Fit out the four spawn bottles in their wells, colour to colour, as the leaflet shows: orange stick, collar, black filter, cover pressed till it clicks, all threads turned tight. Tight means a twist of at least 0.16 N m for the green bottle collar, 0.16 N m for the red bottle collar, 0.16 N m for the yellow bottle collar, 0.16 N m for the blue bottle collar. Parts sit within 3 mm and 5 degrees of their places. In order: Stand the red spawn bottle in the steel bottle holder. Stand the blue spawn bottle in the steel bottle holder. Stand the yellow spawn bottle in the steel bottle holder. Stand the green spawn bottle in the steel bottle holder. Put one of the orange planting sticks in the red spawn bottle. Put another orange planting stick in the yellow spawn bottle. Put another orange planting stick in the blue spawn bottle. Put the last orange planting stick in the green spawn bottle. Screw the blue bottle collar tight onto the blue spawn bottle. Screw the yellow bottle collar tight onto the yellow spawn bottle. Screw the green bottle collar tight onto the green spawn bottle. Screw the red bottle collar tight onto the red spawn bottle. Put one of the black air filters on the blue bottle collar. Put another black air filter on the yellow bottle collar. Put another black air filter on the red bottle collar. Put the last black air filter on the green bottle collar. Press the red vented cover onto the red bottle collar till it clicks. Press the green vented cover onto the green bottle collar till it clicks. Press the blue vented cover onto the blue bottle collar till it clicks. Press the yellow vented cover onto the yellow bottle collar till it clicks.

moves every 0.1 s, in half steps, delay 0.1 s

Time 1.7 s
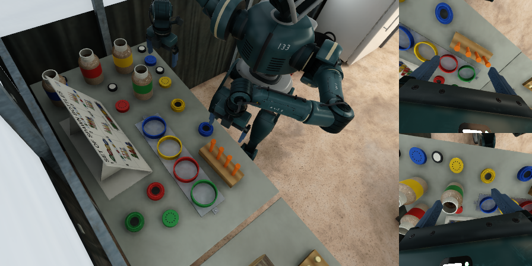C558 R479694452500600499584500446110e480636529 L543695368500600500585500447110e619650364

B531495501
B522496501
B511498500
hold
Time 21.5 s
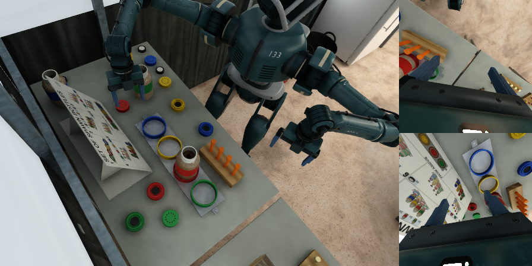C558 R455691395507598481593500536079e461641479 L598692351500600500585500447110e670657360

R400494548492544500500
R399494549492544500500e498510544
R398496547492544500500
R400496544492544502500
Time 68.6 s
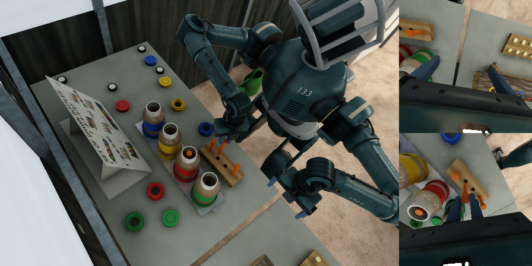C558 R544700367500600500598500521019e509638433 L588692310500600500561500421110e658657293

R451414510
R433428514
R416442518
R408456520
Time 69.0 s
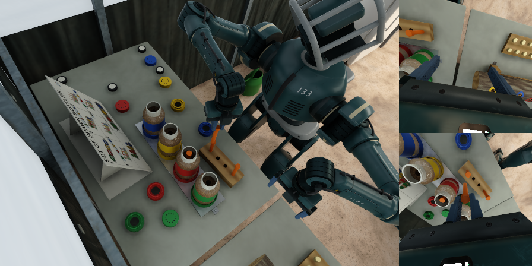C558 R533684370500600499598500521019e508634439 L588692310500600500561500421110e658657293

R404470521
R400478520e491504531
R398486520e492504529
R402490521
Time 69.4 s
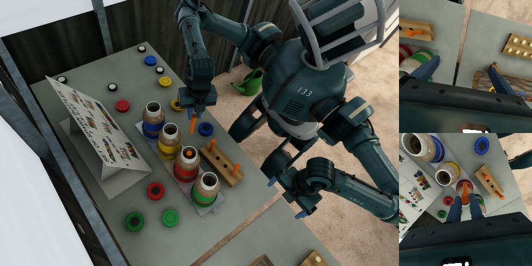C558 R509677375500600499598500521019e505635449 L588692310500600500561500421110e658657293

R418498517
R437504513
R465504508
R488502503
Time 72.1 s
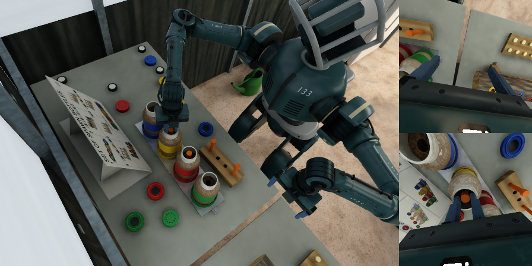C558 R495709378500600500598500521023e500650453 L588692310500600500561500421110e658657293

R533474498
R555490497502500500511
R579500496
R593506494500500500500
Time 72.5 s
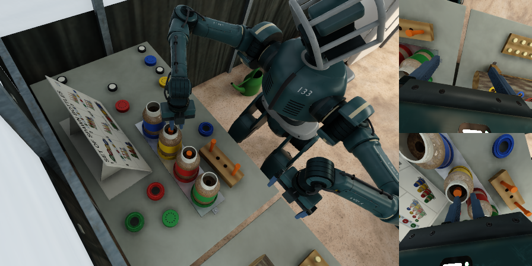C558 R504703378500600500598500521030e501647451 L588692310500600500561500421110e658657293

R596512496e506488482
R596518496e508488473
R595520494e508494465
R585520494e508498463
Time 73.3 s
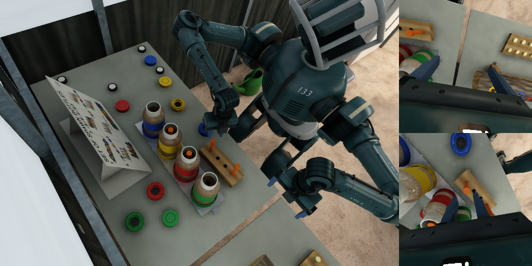C558 R538710375499600500598500521034e504644440 L588692310500600500561500421110e658657293

hold
hold
hold
R500524500
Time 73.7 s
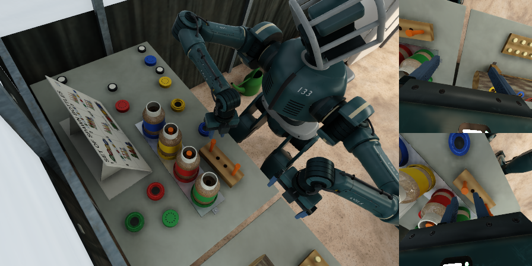C558 R538710375500600500598500521034e504644441 L588692310500600500561500421110e658657293

R498548500
R498554500
R500546500
R500526500
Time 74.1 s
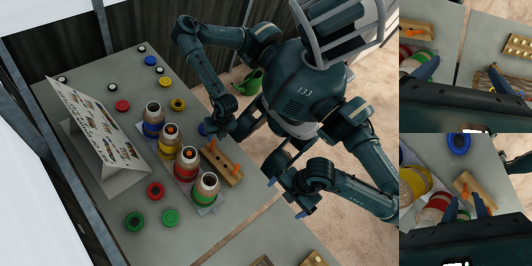C558 R538718375500600501598500521034e503648439 L588692310500600500561500421110e658657293

R500508500
hold
R500500500500500500482
hold
hold
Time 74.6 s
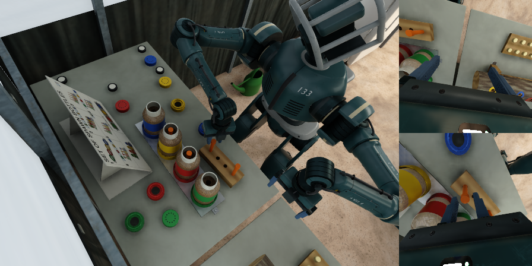C558 R538721375500600500598500521030e502650439 L588692310500600500561500421110e658657293

hold
hold
hold
R500476500
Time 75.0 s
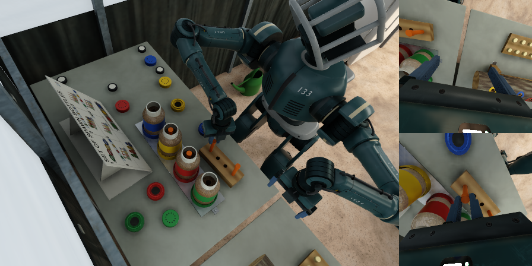C558 R538721375500600500598500521019e502650439 L588692310500600500561500421110e658657293

R498450500
R494430501e506464515
R488422503e507460521
R468422512e502468536
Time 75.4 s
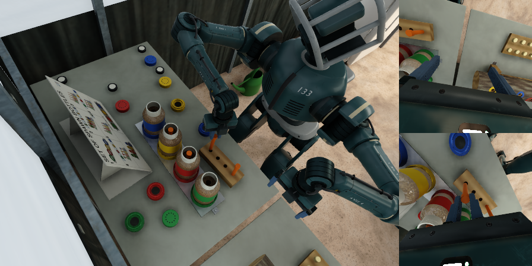C558 R537710376500600500598500521019e503646441 L588692310500600500561500421110e658657293

R446428523e497478550
R429436529e495486557
R422444533e495492557
R418452534e496496554
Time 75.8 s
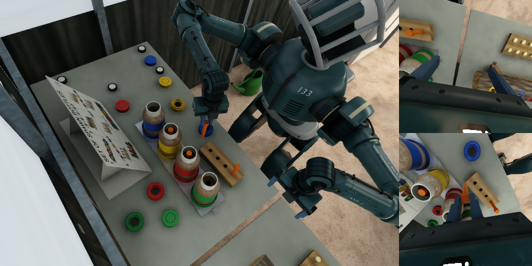C558 R522693382500600500598500521019e503640454 L588692310500600500561500421110e658657293

R416456534
R414460537
R414460537
R412464537
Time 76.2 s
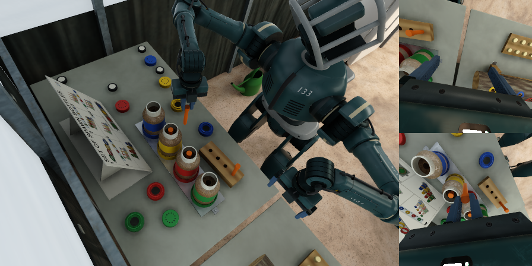C558 R506685389501600500598499521019e502640462 L588692310500600500561500421110e658657293

R410468538
R410474538e503498522
R412480537e504496516
R425490532
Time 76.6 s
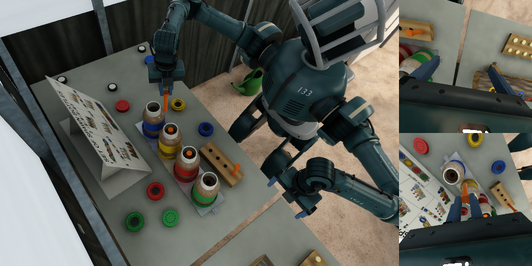C558 R487678398501600500598499522019e502641468 L588692310500600500561500421110e658657293

R442500524
R468502512
R489502505
R500500500
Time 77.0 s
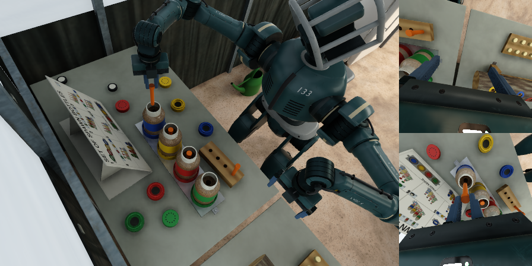C558 R476677402500600500598500522019e502642470 L588692310500600500561500421110e658657293

hold
R502504500
R504522499
R506544501
R504562501
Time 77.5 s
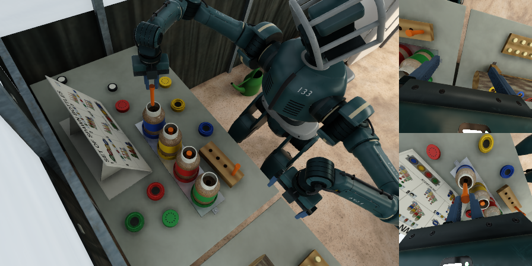C558 R477681402500600500598500522019e502644471 L588692310500600500561500421110e658657293

R500570502
R500572500e496520509
R500572500
R502566500
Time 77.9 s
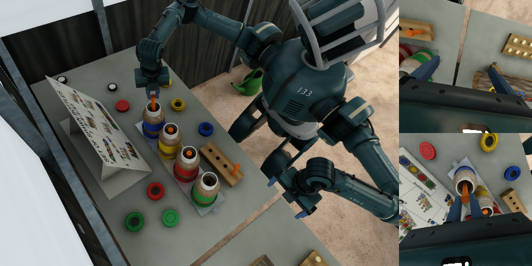C558 R477694402500600500598500521019e501648472 L588692310500600500561500421110e658657293

R502560500
R500548500
R500534502
R500518500
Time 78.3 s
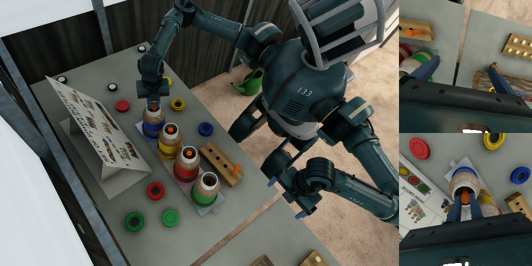C558 R477707402500600500598500521019e500653473 L588692310500600500561500421110e658657293

hold
hold
hold
R500498500500500500504
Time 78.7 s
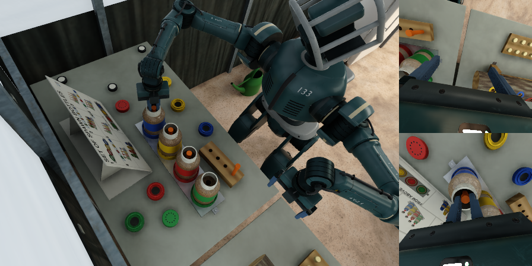C558 R477709402500600500598500521019e500654473 L588692310500600500561500421110e658657293

R500496500 L499502502
R500478500 L490508517
R502460501 L477516534500500500460
R513456501 L463524554500500500460
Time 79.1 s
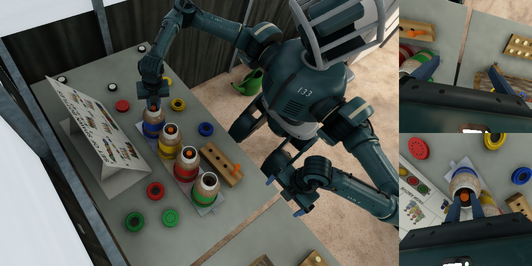C558 R477706402500600500598500521023e500654473 L586694313500600500561500421110e657657293

R526460504 L454530566500500500460
R551464506e508480515 L453532571500500500460
R574466509e509478520 L453532571500500500460
R586472508e509482519 L451532571500500500460
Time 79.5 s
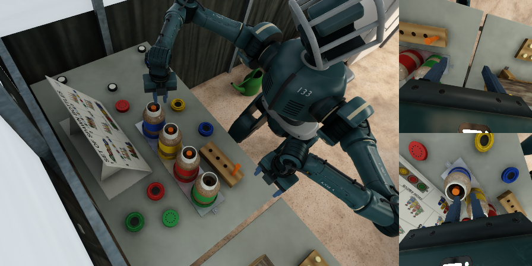C558 R486698403500600500598500521023e501650475 L576700327500600500561500421074e644656292

R589476510 L449532572500500500464
R589480512 L451532571e417498516
R589482510 L455530568e421496521
R576488509 L460526559
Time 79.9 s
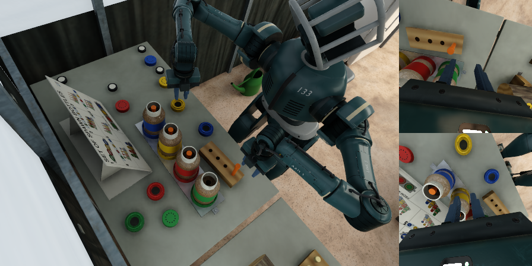C558 R505693405500600500598500521023e503647479 L566707343501600499561499421038e625656294

R555494507 L471520542
R530498503 L485510522
R510498500 L496502507
hold
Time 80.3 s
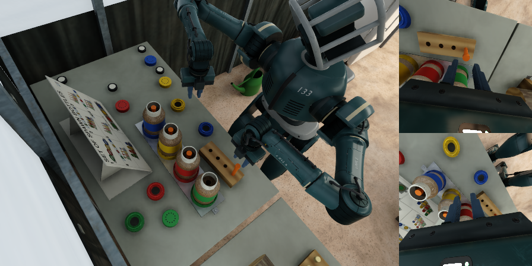C558 R515691406500600500598500521023e503645479 L560711350501600499561499421034e613656298

hold
L501524498502500501500
L503548497
L504556499
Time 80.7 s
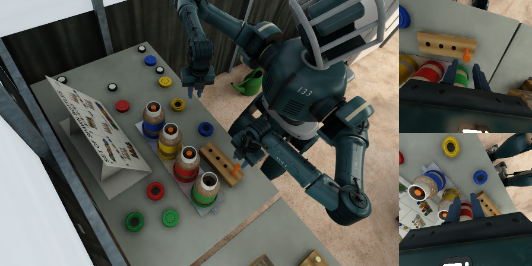C558 R515691406500600500598500521023e503645479 L561716350500600500561500421034e614659297

L500548500
L500528500
hold
hold
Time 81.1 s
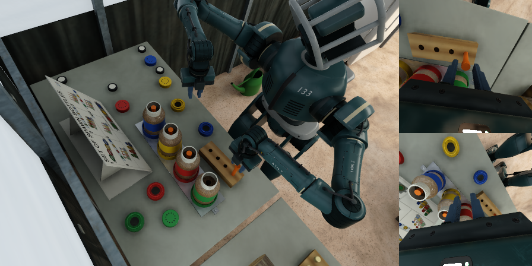C558 R515691406500600500598500521023e503645479 L561722350500600501561500421034e614663297

L500498500500500500482
hold
hold
hold
hold
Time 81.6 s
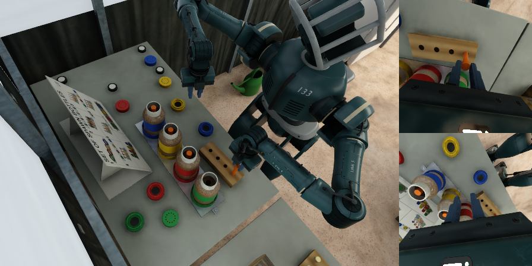C558 R515691406500600500598500521023e503645479 L561722350500600501561500421019e614662297

hold
L500480500
L500454500
L498430499
L495416495e505452505
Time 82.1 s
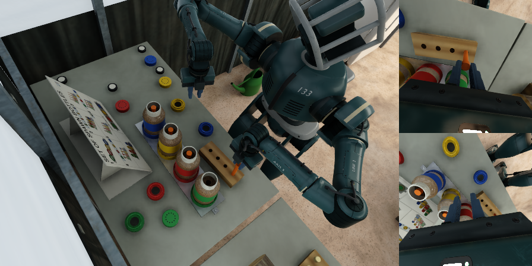C558 R515691406500600500598500521023e503645479 L561717350500600501561501421019e614660297

L483412488
L471414480
L459420473
L451426466
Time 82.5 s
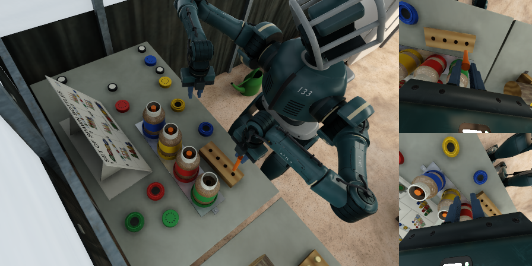C558 R515691406500600500598500521023e503645479 L556696347500600501561501421019e613649300

L444432464
L439436461498500500500
L436448458
L434462456
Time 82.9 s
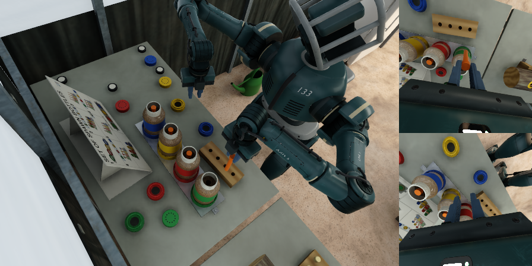C558 R515691406500600500598500521023e503645479 L545683339500600501561501421019e609645303

L439482459e469490524
L453500468e476494518
L475504481
hold
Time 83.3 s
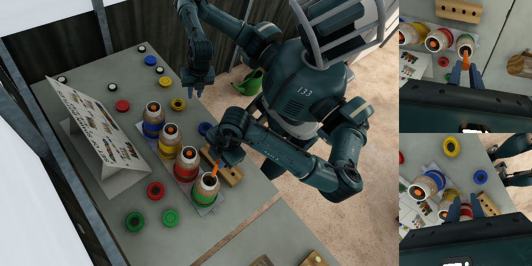C558 R515691406500600500598500521023e503645479 L532678330500600500561500421019e601643309

L498502500
hold
L500504500
L502522500
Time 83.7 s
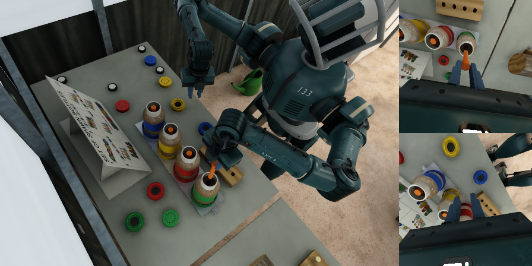C558 R515691406500600500598500521023e503645479 L532678330500600500561500421019e601643309

L501546498
L501564498
L500570500
L500572500
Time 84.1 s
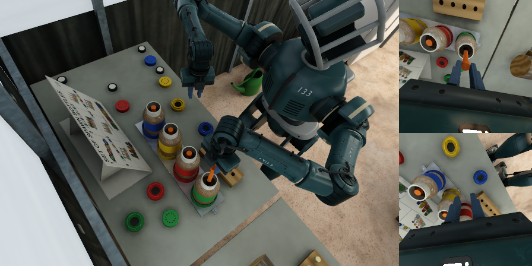C558 R515691406500600500598500521023e503645479 L532689330500600500561500421019e602649306

L500572500
L500568500e503524493
L500560500e504524493
L500546500e499522496
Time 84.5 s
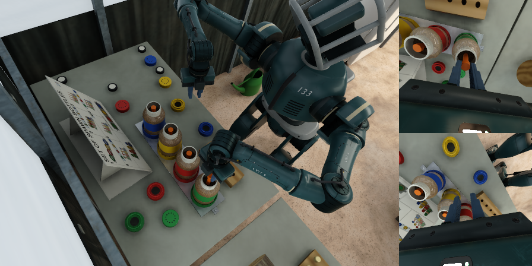C558 R515691406500600500598500521023e503645479 L532705330500600500561500421019e602656304

L500534502e500514498
L500518502
L500504500
hold
